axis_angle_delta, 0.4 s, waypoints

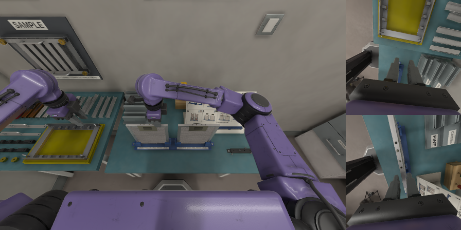R 400 69 999, 0 0 -100, 100 0 0, 21. L 402 414 1011, 0 0 -100, 100 0 0, 26. Base. Head 0 55. Camera 122 -1 1451, 57 0 -82, 0 -100 0

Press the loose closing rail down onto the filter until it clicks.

right position: 0.0 5.6 0.2; rotation: 0.45 0.88 0.12 0.5
left position: 0.0 0.0 0.0; rotation: 0.84 0.51 0.18 0.3
base: 0.0 0.0 0.0
head: -0.1 0.0
